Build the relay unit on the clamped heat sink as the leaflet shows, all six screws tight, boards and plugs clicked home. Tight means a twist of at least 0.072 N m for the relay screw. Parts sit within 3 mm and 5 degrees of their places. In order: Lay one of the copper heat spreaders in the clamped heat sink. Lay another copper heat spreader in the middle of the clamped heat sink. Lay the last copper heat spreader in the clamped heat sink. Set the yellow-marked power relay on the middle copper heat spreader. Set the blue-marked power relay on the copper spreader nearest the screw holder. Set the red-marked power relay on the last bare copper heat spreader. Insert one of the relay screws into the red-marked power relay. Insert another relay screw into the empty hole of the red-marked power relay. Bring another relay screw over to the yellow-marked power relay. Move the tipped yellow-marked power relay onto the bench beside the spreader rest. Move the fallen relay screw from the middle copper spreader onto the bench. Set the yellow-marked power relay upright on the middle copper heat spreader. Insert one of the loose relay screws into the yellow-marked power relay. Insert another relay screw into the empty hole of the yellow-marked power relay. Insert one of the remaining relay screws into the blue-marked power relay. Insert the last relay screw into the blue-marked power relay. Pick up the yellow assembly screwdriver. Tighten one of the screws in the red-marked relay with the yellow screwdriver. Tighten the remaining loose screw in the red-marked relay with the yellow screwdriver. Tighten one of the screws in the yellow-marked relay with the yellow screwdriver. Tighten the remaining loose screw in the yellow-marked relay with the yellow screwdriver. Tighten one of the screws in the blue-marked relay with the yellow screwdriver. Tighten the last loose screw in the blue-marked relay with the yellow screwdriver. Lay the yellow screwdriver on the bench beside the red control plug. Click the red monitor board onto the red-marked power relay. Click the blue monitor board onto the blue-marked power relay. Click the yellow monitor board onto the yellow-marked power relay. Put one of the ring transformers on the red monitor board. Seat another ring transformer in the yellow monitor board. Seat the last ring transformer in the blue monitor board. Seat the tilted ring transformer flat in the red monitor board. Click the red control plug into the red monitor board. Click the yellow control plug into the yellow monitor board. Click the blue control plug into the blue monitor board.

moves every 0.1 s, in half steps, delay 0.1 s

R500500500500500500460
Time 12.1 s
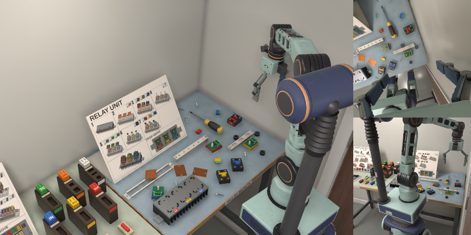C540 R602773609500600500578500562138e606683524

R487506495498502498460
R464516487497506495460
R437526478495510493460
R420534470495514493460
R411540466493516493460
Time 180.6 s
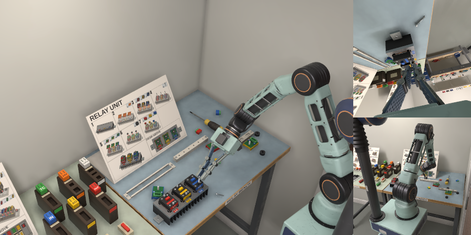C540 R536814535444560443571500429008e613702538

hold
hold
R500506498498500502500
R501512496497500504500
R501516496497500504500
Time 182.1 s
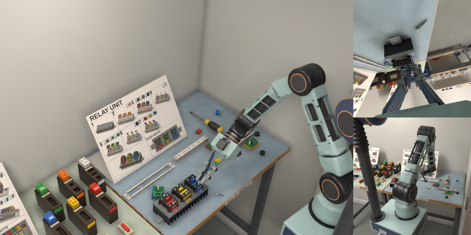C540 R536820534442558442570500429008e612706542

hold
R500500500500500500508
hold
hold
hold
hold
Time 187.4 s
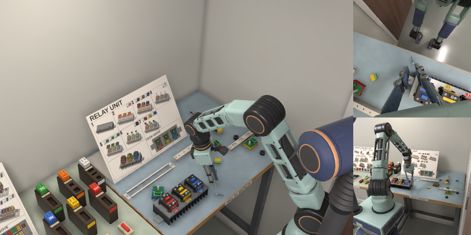C540 R548825537532595493480500402021e568700489

R506522499
hold
hold
R500500500
hold
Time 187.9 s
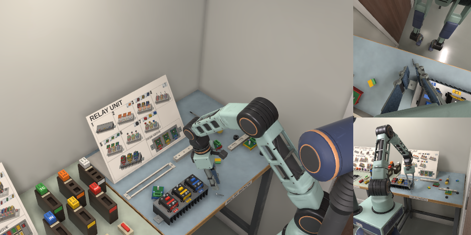C540 R549829537534594493478500402021e564704491

hold
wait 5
R505516493
R509534487
R511540488
R509538494
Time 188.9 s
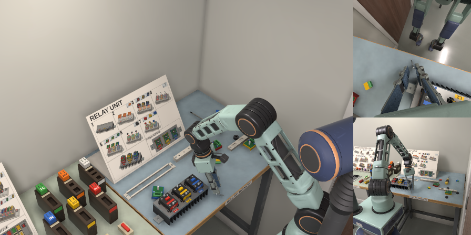C540 R550834535534594493479500402021e563705491

R507532497
R504522499
R504512499
hold
hold
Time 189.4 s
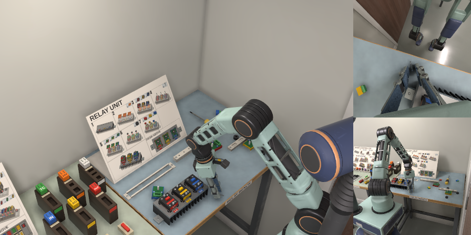C540 R551839535533594493478500402021e561707493

R502508498500500500490
R502506500500500500490
R502506500500500500490
R502506500500500498493
hold
hold
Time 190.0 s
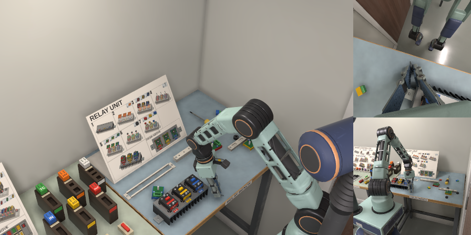C540 R551839535533594493478500402009e561707493

hold
hold
R502478502
R498450502501496504500
R489426504502482519500
R480420508504466531500
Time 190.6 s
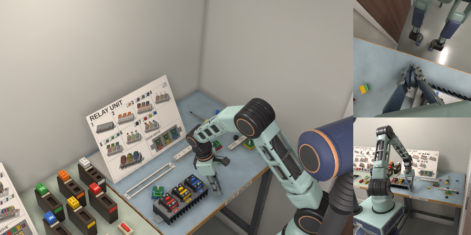C540 R551834535532594493480500402008e564704491

R473436513502456541500
R467458512499452547500
R467470512493450548500
R467474512489448549500
R469476512485448548500
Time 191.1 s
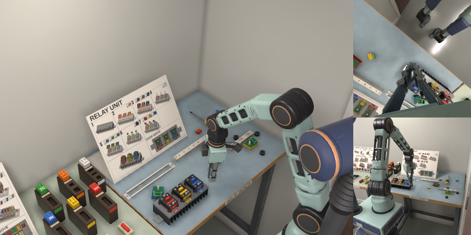C540 R544819537495600499520500402008e587690487

R469474512481450547500
R467474512475450546500
R465474512471448543500
R468474510466448540500
R468474510462446537500
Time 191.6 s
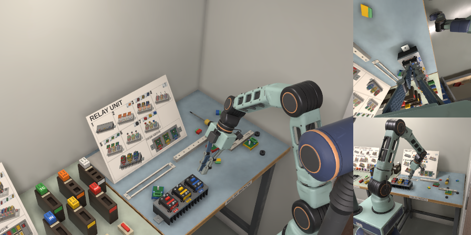C540 R535812541462588469563500422008e596695503

R470476508459448533500
R470482506458450528500
R472504507457450524500
R476528506458454518500
R485546503472470509500
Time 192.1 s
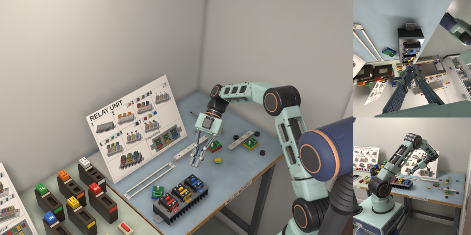C540 R527806543467557424592500461008e590723532

R496550499487488504500
R501530496
R500512498
hold
hold
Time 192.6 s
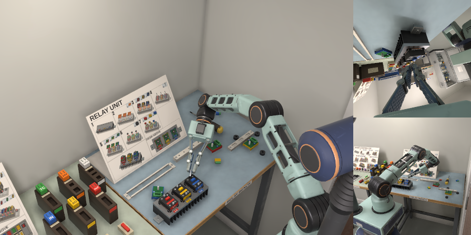C540 R525815544476544414596500473008e585741540

hold
R498508502496500499500
R498514502494500499500
R498518502
R498514500498500500500
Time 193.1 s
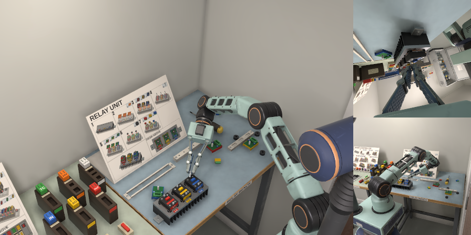C540 R525817544476542413596499473008e584744541

hold
hold
R500500500
hold
R500502500
R500506500
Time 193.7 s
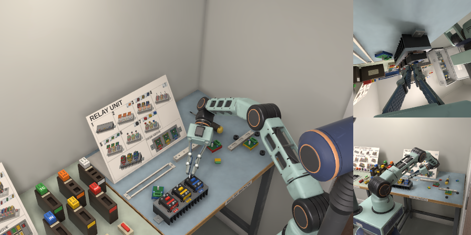C540 R525818544476542412596499473008e584746541

R502512502
R500510502
R500504500
hold
hold
R500500500500500500508
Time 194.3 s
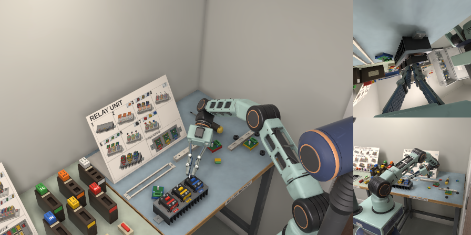C540 R525820544476542412596499473008e583747542

hold
hold
hold
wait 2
R500498500
R500482500
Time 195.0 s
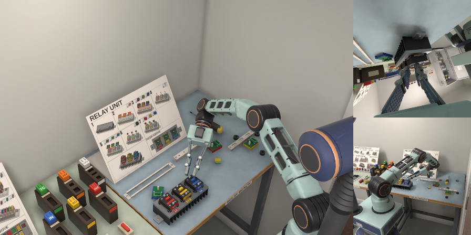C540 R525820544476542412596499473016e583747542

R500466500
R500460500
R500466500
R500480502
R500494500
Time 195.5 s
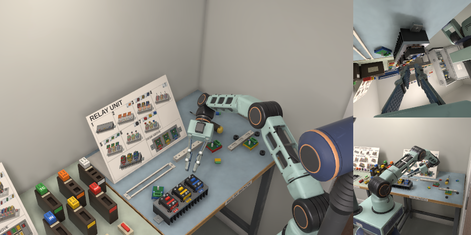C540 R525812544476542412596499473016e584742540

hold
hold
R512504521502516498533
R524508545505536497500
R540508569509554496500
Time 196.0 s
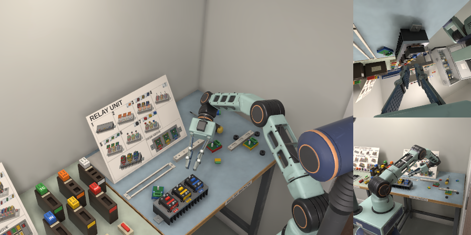C540 R526812547470543415594498465022e586741541

R545510582511566494500
R550512589509570494500
R550512591510572492500
R552514591508574489500
R552512591506574489500
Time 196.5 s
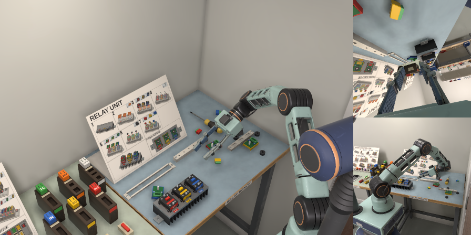C540 R538815570430552452556499417049e606726538

R553514592505574487500
R552512591505572487500
R553512592503572486500
R553512592501574486500
R553512592501574486500
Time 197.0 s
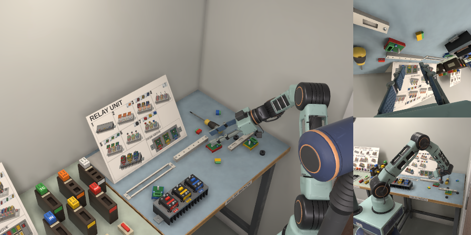C540 R552819595422562507490498400049e615714530

R554512590498572487500
R552518590496570489500
R544522586496566489500
R524530566496546491500
R502532543499524496500
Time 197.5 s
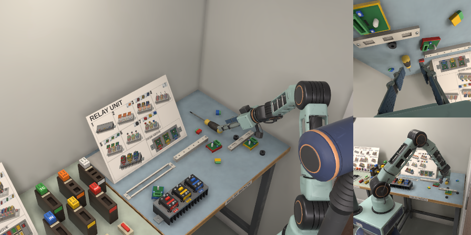C540 R566824618447570548433500426049e613710526

R493520523500510498500
hold
hold
R500500500
hold
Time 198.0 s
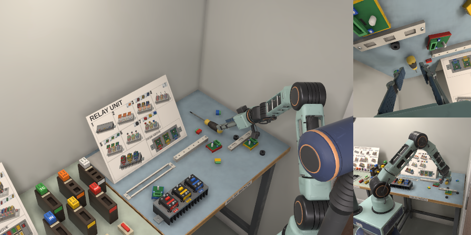C540 R565827622451571551428500431049e611713529

hold
hold
R491514506
R483528515502500500500
R478538518
R480536517
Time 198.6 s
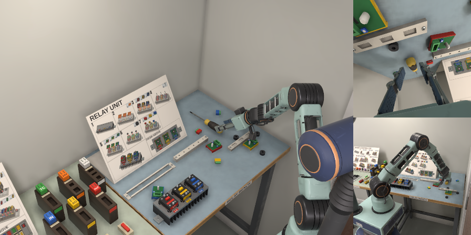C540 R563831624451571551428500431049e611715531

R485530513
R490522510
R495512505
hold
hold
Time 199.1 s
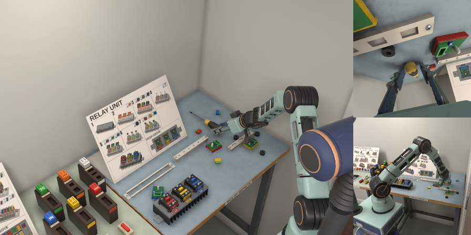C540 R560837627451570551428500430049e609722536

hold
R500500500500500500471
hold
hold
hold
hold
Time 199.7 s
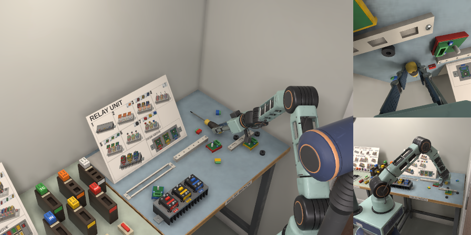C540 R560837627451570551428501430033e609722536

hold
hold
hold
R500474500
R500448500
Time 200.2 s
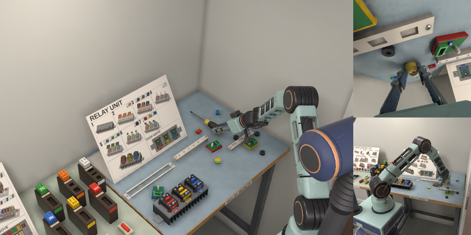C540 R560837627451571551428500431032e609722536

R500428500
R500422500
R500414500
R500400500
R500396500
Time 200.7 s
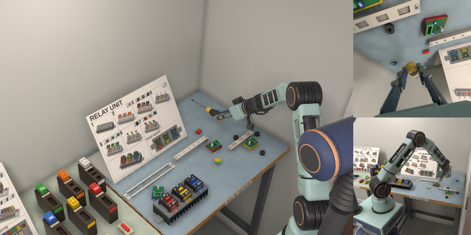C540 R560816627451571551428501430032e607711527

R498392502
R498388502
R495388495498498500500
R484398479491490492500
R471412460481480482500
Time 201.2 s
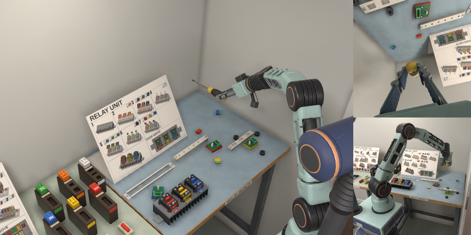C540 R560787626451572549429500429032e602700514

R458444435474470468500
R449482419468464457500
R446508412467460451500
R444518410469458447500
R445520408474458446500
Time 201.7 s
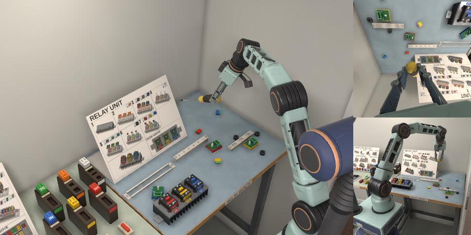C540 R548778606472595515454501411032e590701511

R445520408478456443500
R444520410482458444500
R443520407487456442500
R445520408491458441500
R446522410495458440500
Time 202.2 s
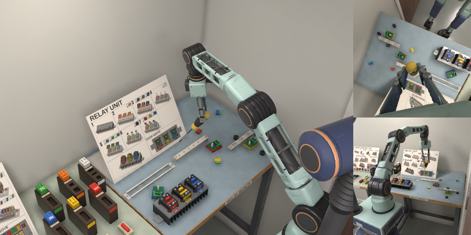C540 R535782582524597499492501400032e568713510

R447528414501458441500
R452536421504464448500
R469542447503476464500
R485546475501488482500
R497530493
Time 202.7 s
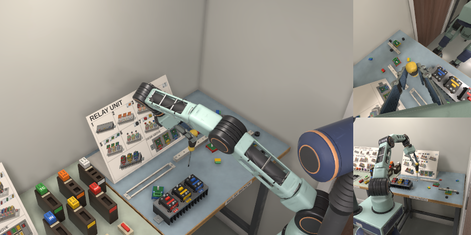C540 R523791563562577515523500403032e546726496

R498510498
hold
hold
hold
R500512500
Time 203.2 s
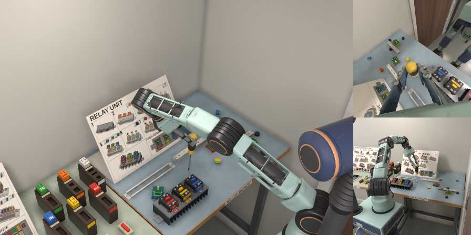C540 R523793563563577515524500403032e545727495

R500522500
R502524500
R502518500
R500510500
hold
